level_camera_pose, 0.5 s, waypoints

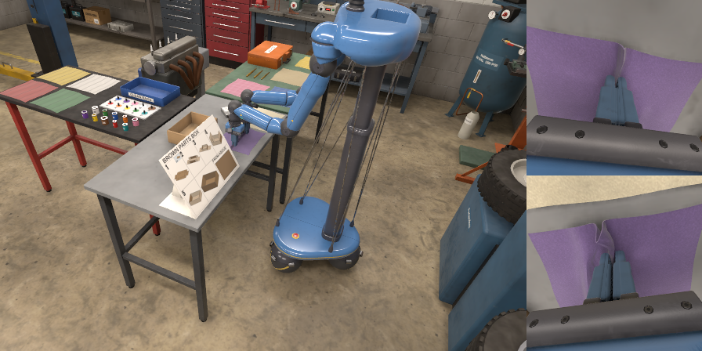R -39 1080 1761, 0 100 0, 92 0 -40, 7. L -98 1080 1626, 0 100 0, -91 0 41, 2. Base. Camera 1093, 4 62 78, 100 -6 0
R490770690500600500592500460007 L476770656500600500409500541002 B500500500

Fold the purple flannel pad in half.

R490770690500600500592500460000 L476771656500600500409500541002
